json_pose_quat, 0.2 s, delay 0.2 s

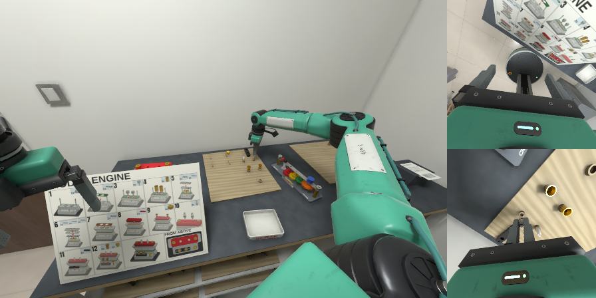R 638 -583 71, 1 0 -100, -57 82 -1, 10. L 411 122 317, 0 0 -100, 0 -100 0, 110. Base. Head -32 33. Camera 131 -49 558, 71 -44 -55, -53 -85 0
{"right": {"position": [0.638, -0.583, 0.071], "rotation": [0.003, -0.299, 0.954, -0.002], "gripper": 0.010}, "left": {"position": [0.411, 0.122, 0.317], "rotation": [0.001, -1.000, 0.000, 0.001], "gripper": 0.110}, "base": [0.000, 0.000, 0.000], "head": [-0.560, 0.576]}

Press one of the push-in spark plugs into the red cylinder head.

{"right": {"position": [0.642, -0.554, 0.140], "rotation": [0.003, -0.311, 0.950, -0.001], "gripper": 0.000}}
